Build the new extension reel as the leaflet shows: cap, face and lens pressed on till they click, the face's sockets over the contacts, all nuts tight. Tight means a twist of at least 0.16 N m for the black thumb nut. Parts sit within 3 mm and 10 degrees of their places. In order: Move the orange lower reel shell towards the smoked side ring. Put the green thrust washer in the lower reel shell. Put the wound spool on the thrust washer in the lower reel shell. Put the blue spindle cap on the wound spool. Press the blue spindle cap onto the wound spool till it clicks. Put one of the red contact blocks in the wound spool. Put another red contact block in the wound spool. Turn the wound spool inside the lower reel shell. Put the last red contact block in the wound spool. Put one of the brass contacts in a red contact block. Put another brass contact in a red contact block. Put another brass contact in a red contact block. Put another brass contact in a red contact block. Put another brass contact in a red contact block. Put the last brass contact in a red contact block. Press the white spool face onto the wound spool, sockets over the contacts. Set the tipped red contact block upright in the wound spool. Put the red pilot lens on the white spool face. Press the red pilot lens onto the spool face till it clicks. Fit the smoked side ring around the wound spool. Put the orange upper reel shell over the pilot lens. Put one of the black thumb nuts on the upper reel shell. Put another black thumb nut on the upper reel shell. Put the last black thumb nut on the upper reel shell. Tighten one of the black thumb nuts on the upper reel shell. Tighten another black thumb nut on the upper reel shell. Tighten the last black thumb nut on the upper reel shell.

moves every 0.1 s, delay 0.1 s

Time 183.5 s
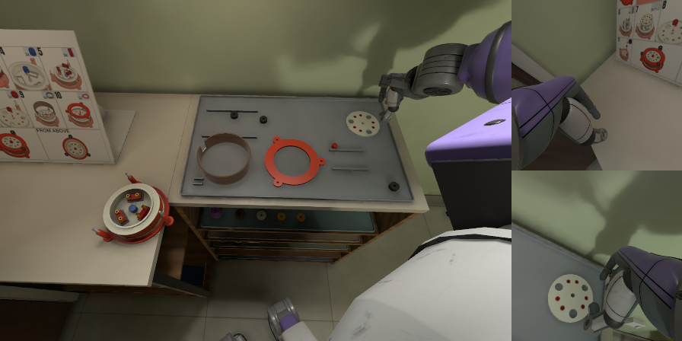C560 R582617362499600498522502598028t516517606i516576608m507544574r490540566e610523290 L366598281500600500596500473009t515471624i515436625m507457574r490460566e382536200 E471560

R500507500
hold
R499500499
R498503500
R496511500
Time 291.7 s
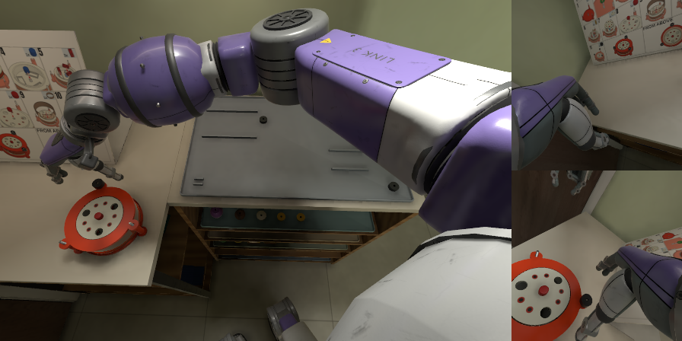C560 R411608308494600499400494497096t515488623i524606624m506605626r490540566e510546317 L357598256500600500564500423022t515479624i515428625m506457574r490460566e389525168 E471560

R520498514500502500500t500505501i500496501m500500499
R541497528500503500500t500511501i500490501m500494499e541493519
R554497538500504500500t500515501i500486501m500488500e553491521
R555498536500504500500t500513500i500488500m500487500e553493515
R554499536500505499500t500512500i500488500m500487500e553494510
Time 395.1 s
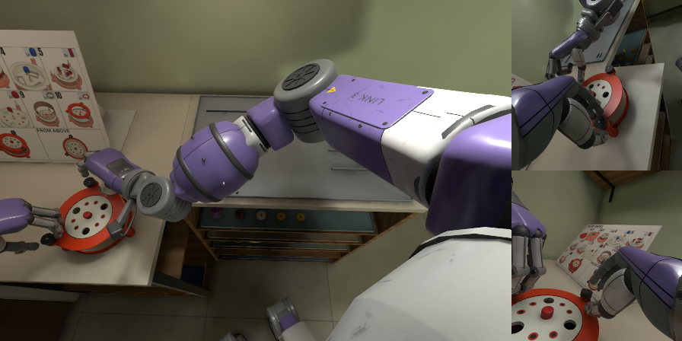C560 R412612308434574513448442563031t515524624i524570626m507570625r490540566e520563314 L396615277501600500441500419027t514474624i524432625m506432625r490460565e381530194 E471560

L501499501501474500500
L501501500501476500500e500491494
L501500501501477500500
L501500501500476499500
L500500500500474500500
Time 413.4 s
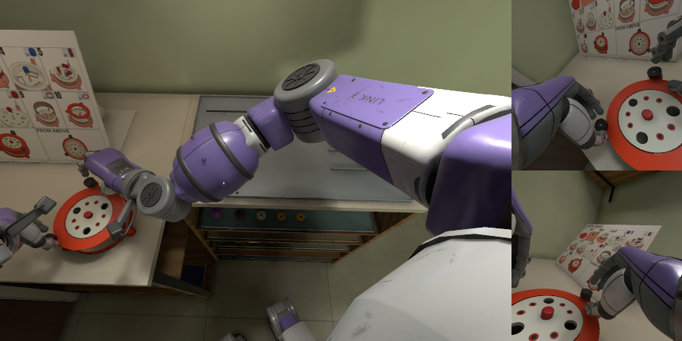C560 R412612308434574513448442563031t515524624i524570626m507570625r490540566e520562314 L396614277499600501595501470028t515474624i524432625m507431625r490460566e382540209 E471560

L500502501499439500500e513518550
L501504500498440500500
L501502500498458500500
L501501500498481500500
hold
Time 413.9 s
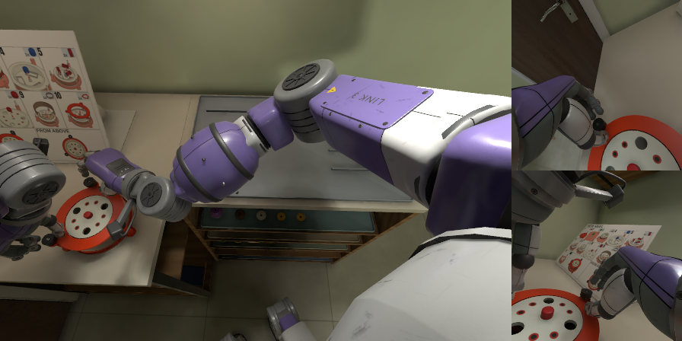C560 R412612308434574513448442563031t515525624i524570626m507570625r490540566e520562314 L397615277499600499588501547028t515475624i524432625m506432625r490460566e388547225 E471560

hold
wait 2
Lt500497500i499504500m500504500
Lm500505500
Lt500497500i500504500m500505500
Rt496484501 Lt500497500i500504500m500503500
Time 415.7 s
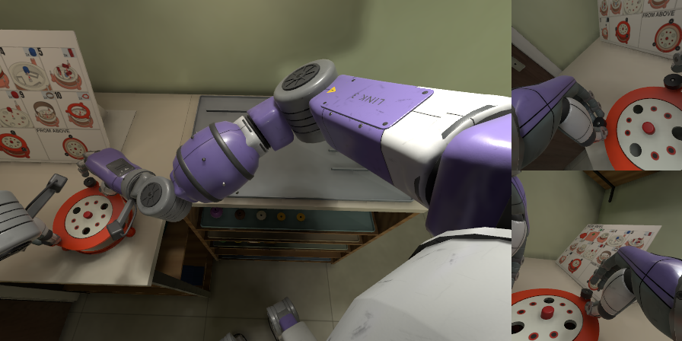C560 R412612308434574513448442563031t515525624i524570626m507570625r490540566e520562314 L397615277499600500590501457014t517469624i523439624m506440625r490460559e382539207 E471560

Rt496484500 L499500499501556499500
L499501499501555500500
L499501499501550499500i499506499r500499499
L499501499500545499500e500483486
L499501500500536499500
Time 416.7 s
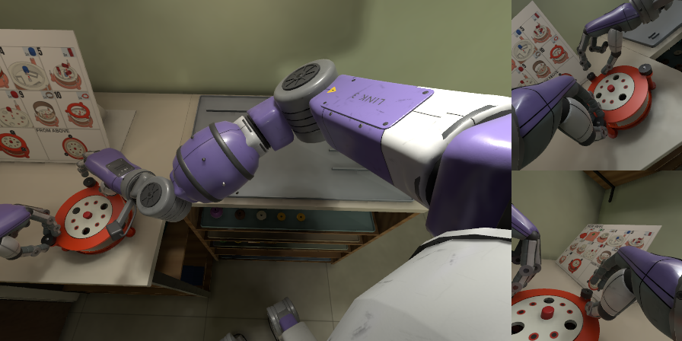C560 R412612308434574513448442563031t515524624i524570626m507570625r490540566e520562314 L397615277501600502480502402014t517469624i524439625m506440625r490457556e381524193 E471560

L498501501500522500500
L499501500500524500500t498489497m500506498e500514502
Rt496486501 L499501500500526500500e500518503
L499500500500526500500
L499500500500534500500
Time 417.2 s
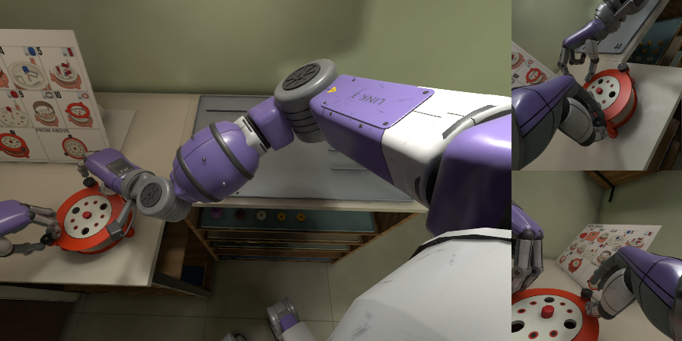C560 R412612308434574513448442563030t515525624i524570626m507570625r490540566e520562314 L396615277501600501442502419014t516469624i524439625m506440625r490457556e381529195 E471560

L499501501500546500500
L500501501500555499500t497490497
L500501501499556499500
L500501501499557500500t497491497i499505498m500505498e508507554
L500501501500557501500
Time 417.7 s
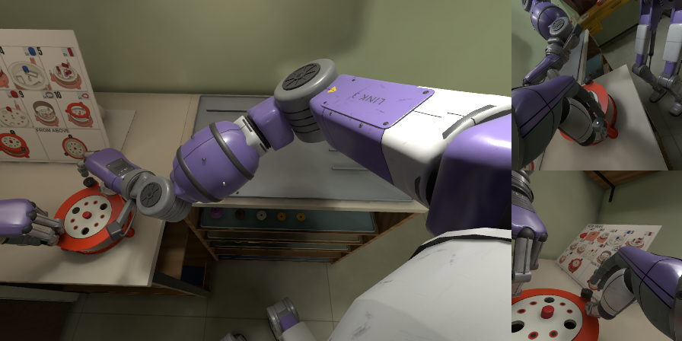C560 R412612308434574513448442563030t515525624i524570626m507570625r490540566e520562314 L397615277503600500400503494014t516469624i524440625m506440625r490457556e383535215 E471560

Rt496485501 L500500501500557501500
L500501501499556500500t497489497m500505498e515501545
L500501502499557501500
L500500502499557501500
L501500501500556501500i499506498e511494525
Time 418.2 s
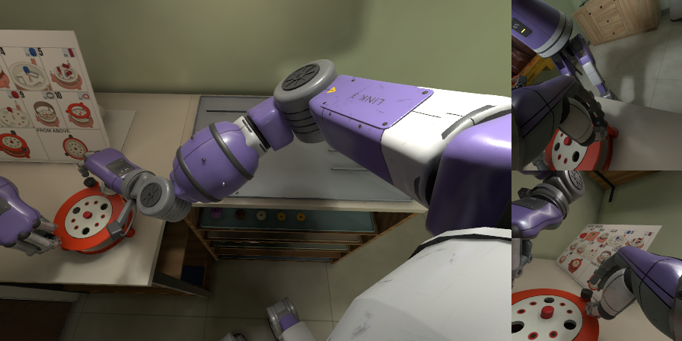C560 R412612308434574513448442563031t515524624i524570626m507570625r490540566e520562314 L396615277502600499441502581014t516469624i524439625m506440625r490457556e389536236 E471560

L501500501500555501500
L500500501500542501500
L500501501499520501500
hold
Lt496491497i499505498
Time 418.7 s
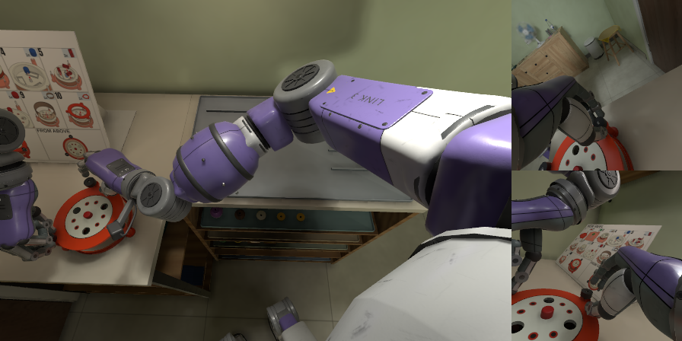C560 R412613308434574513448442563031t515524624i524570626m507570625r490540566e520563314 L397615277501600498492502600014t516469624i524439625m506440625r490457556e391534241 E471560

Lt497491497
L500500501500504500500t499496499i500502499m500502499
L500500501500509500500t501500500i500500501m500499500
L499499501500494500500t500501500i500499500e499498500
L499499501500467500500t499502500i500499500m500498500
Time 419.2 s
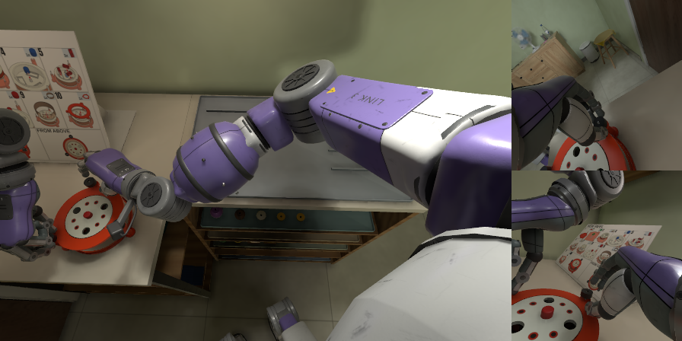C560 R412612308434574513448442563031t515524624i524570626m507570625r490540566e520563314 L397615277501600498495502600017t517470624i524437626m506439625r490457556e391533241 E471560

L498499500500448500500t499502500i500498499m500498500
L499499500500443500500t500504500i500497500m500497500e491505480
L499500499500443500500t500503500i499497500m500497500
L499501500500441500500m500496500r500501502
L499501499500443500500t499501500i500498500r500501505e486500458
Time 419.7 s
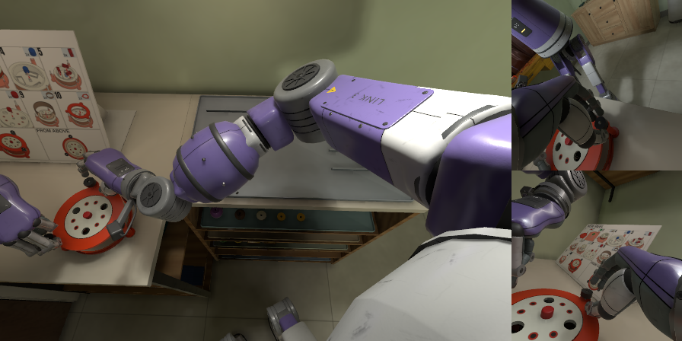C560 R412612308434574513448442563031t515525624i524570626m507570625r490540566e520562314 L397615277501600499414502551025t516473624i524433625m506434625r490457556e386536230 E471560

L499501499500442500500r500501505
L499500499500442499500r500501506e488494449
L499501499501443499500m501499500r500501505
L500500499501443500500r500501504
L500500499500441500500e497488450
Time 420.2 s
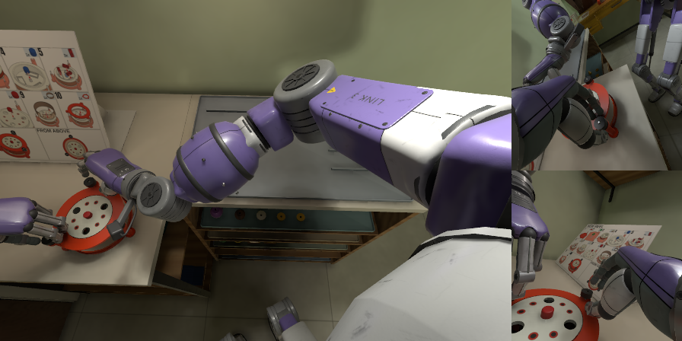C560 R412612308434574513448442563031t515524624i524570626m507570625r490540566e520562314 L396615277501600500411501454027t515474624i524432625m506432625r490459565e381534205 E471560

L500500499501451500500
Rt496486501 L501500500501463500500
L501500500501471500500e501490484
L501500500500473500500
L501500500500474500500
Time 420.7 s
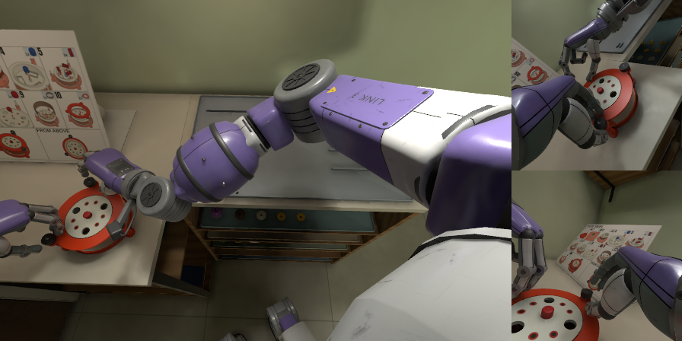C560 R412612308434574513448442563031t515524624i524570626m507570625r490540566e520563314 L396615277501600501460501409027t515474624i524432625m507432625r490460566e381528193 E471560

L502501500500475500500e502503489
L501500500501476500500
L499501499500475500500
L499500501500475500500e502512491
L500501501500470500500e503518493
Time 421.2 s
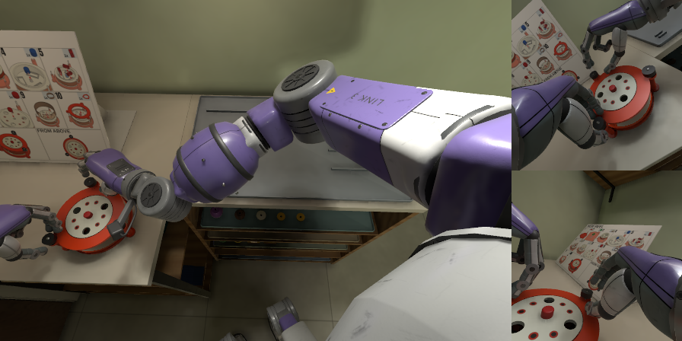C560 R412613308434574513448442563031t515525624i524570626m507570625r490540566e520563314 L397615277500600501502501400027t515474624i524432625m507432625r490460566e382531188 E471560

L500502501500462500500e503523499
L499501502501459501500
L499501502501472501500
Rt496485501
hold
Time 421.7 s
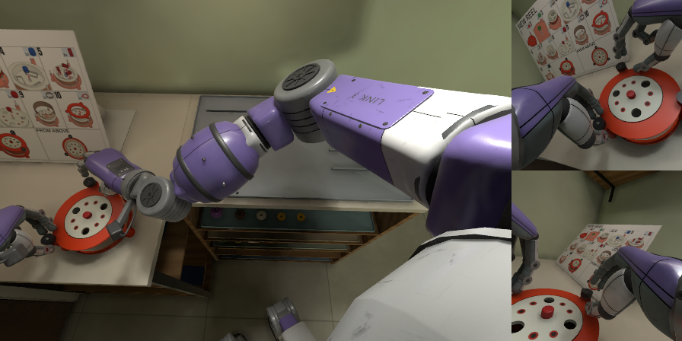C560 R412612308434574513448442563031t515525624i524570626m507570625r490540566e520562314 L397615277499600502549502413027t515474624i524432625m507432625r490460566e383538189 E471560

hold
hold
hold
L500501500
L500501499
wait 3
L499501501t500498500i500502500m500504500
L498501501t500496500i500504500m500505500
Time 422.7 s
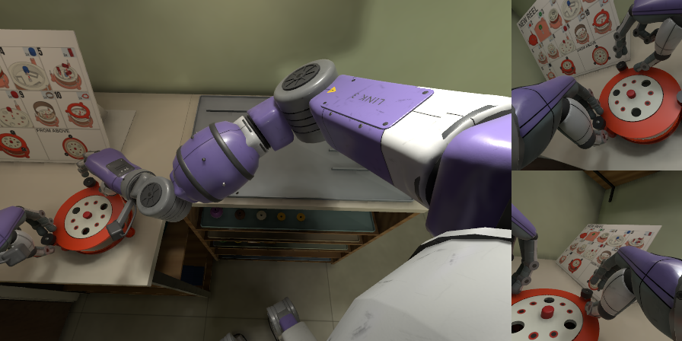C560 R412612308434574513448442563030t515525624i524570626m507570625r490540566e520562314 L397615277499600501549502413026t515474624i524432625m507432625r490460566e383538189 E471560

Lm500505500
L499500501t500497500i500504500m500506499
Lt500497500i500504500m500506499
Lt500502500i500504500m500501500
Rt496485501 Li500505500
Lt500494499i499502500m499503499
Lt501482495i498507497m499509496r500500498
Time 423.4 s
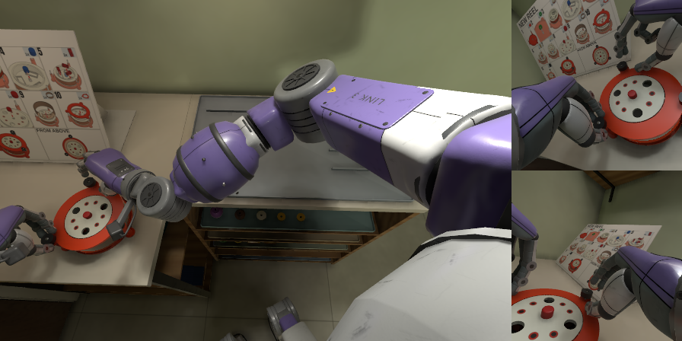C560 R412612308434574513448442563030t515525624i524570626m507570625r490540566e520562314 L396615277499600501549502413019t515472624i524439626m507438626r490460566e383538189 E471560

L500501500500503500500t501481495i498507497r500500497
L500501500500517499500t502480494i498509497m500510496r500500497
L499501499499533499500t503480493i499510496r500500497
L500501500500538500500t502480493i499511496r500500497
L500501500501534500500t500480493i498512496m499509496r500500497
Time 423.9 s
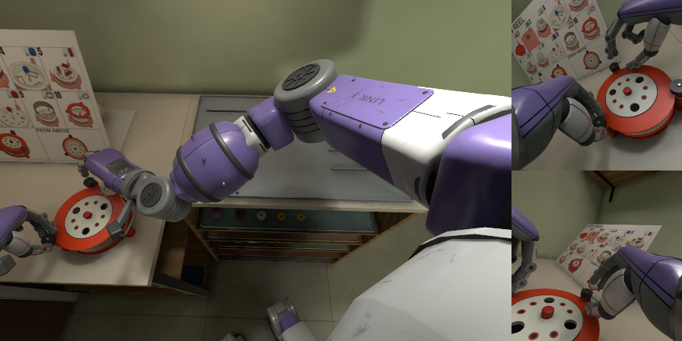C560 R412612308434574513448442563030t515525624i524570626m507570625r490540566e520562314 L396615277500600501521501402014t517468624i524438625m507441625r490460561e383535186 E471560

L500500500500529499500t498478492i497513495m499509496r500499497e498490504
L499500500500528500500r500499497
L499500501500528500500i498514495
Rt496485501 L499501500500528500500t497478492r500499498
L499500501500529500500t497476490i498516494m500510495
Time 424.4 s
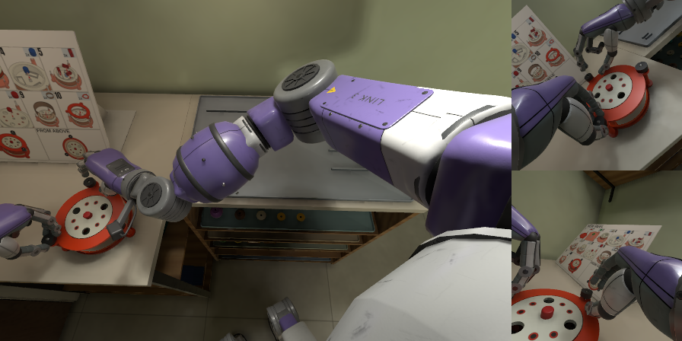C560 R412612308434574513448442563031t515524624i524570626m507570625r490540566e520563314 L396616277501600501470501404012t519467624i524438625m505442624r490459557e382533190 E471560

L499500500500530500500t496478491i497514495r500499499e498503515
L500500501500527499500t496475490i497516494m500511495
L500500501500524499500t495480492i497514495m500509496r500499499
L500500500500521500500t494482493i498512495m501507496
L500500500500521500500t494483494i498512496m501507497
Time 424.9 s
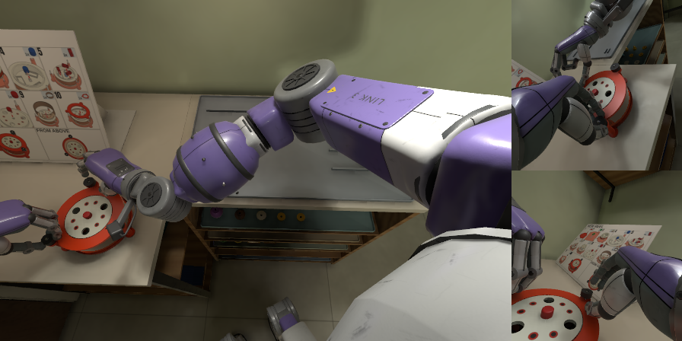C560 R412612308434574513448442563031t515524624i524570626m507570625r490540566e520562314 L396615277502600501431502428012t518467624i524438625m505442625r490457555e382535197 E471560

L500500500500520500500t495480492i498513495m500508496
L500500500500520500500t496477491i497515495m500511495r500500501
L500500501500519500500t498476490
L500500501500520500500t498474489i497516494m500512494e500501520
L500500501500520500500
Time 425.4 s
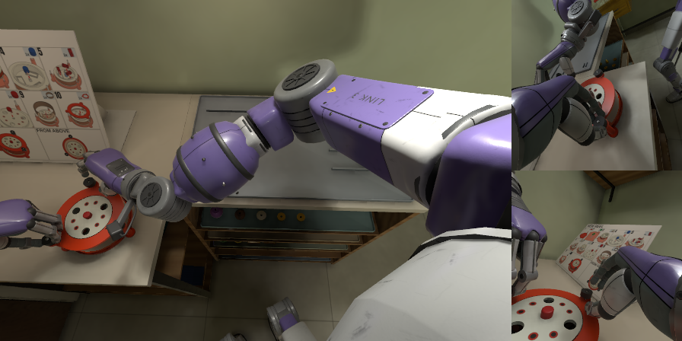C560 R412612308434574513448442563031t515524624i524570626m507570625r490540566e520562314 L396615277502600501411502455012t515467624i525439625m506441625r490457556e382537204 E471560

L499500500500520500500
L499500500499520500500i496515494
L500500500499520500500
L500500500500520500500
L499500500500519500500
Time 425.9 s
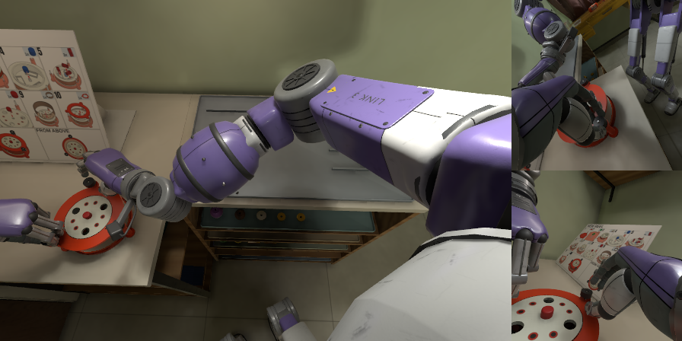C560 R412612308434574513448442563031t515524624i524570626m507570625r490540566e520562314 L396615277503600500401503489012t515467624i525439625m506441625r490457556e383538214 E471560

L499500500500516500500
L499500500500511501500
L500500500500508501500
L500500499499507500500
L499500499499507500500e502497508
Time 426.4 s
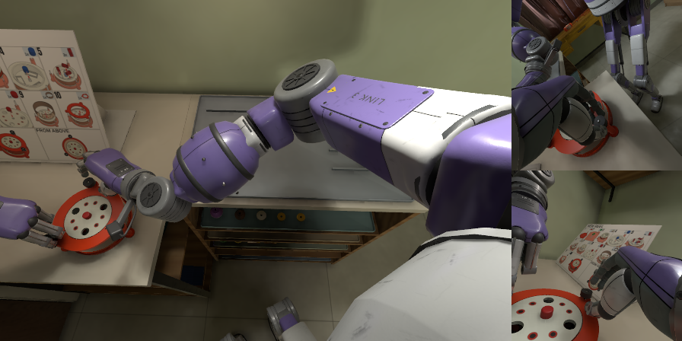C560 R412612307434574513448442563031t516524624i524570626m507570625r490540566e520562314 L396615277502600500401502511012t517467624i525439625m506442624r490457556e384539219 E471560

Rt495485501 L499500499500507500500
L499500499500507500500
L500500499500507500500t495474489i496517494m500509496
R500500500500500500500 L500500500500499500500
hold
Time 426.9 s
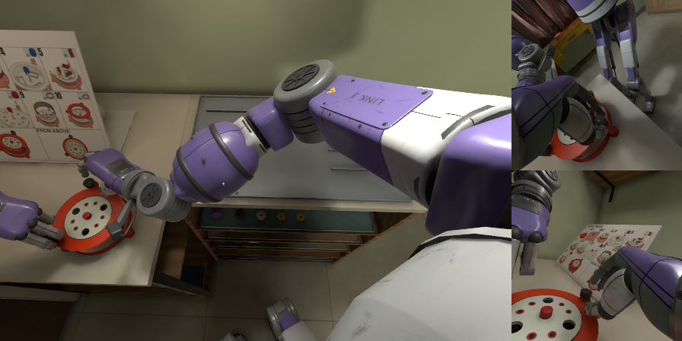C560 R412612308434574513448442563031t516524624i524570626m507570625r490540566e520562314 L396616277502600500402502522012t518467624i524438626m506443624r490457556e384539221 E471560

Rt495487500
Rt496490500
Rt497491500 Lt495474489i497517493
Rt497492500 Lt495479492i498514495m500508496
R500506500t497493501 Lt498492498i499505499m500503499
R500507500t497494501 Lt500501500i500499500m500499500
R501508500t498494501 L499500500i500499500
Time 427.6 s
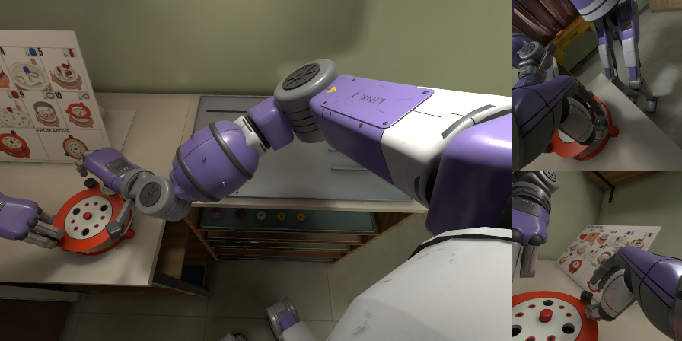C560 R412612308433574513448442563034t514521625i524570626m507570625r490540566e520563314 L396616277502600500402502518014t517468624i524437626m506442625r490457556e384539221 E471560

R500507501t498493500 L499499500t499501500i500498500m500498500
Rt498493500 Lt499501500i500498500m500497500
Lt499504500i499495500m500493500r500501501
Rt497492501 Lt498506500m500490500r500502505
Rt497492501 Lt498504500r500501505
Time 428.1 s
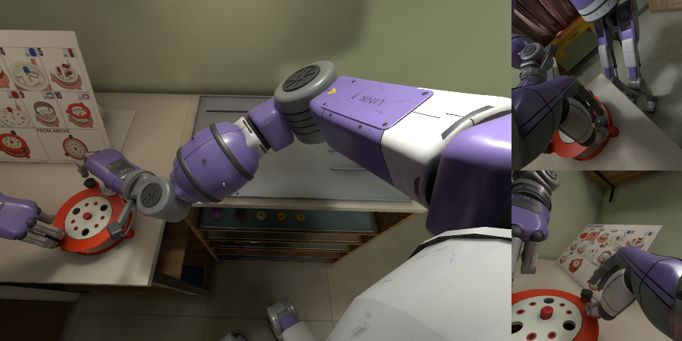C560 R412612308434574513448442563031t515524624i524570626m507570625r490540566e520563314 L396615277502600500402502518023t517472624i523433626m506436625r490457557e384539221 E471560

L500500501500498500500t499501500i500500499m500498500r500501505
L500500500500478500500r500501505
L500500498500455501500r500501504e492494457
Rt497493501 L499501497500441500500r500501503
L500501498501442499500
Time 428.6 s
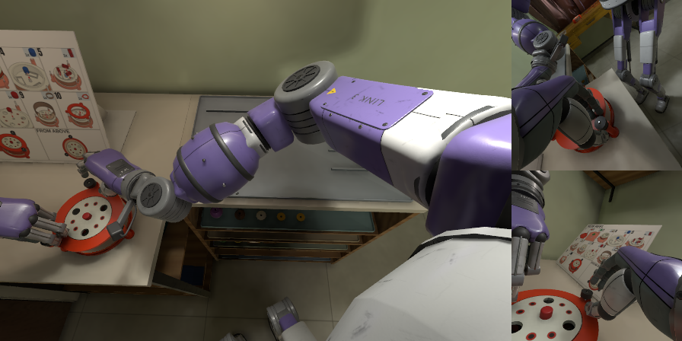C560 R412613308434574513448442563031t515524624i524570626m507570625r490540566e520563314 L396615277501600500402501478028t516475624i523432625m506432625r490460565e382537207 E471560

Rt497493501 L500501499501459499500
L500499501t499500500
hold
hold
Lt500498500i500501500m500501500
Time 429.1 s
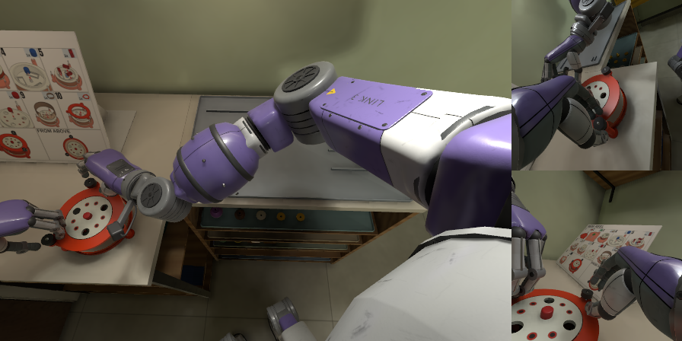C560 R412613307434574513448442563031t515524624i524570626m507570625r490540566e520563314 L396615277501600501423502437028t515474624i523432625m506432625r490460566e382536198 E471560

Lt500496500i500503500m500504500
Lt500496500
Lt500496500i500503500m500504500
Lt500496500i500503500m500504500
Lt500501500i501503500m500504500
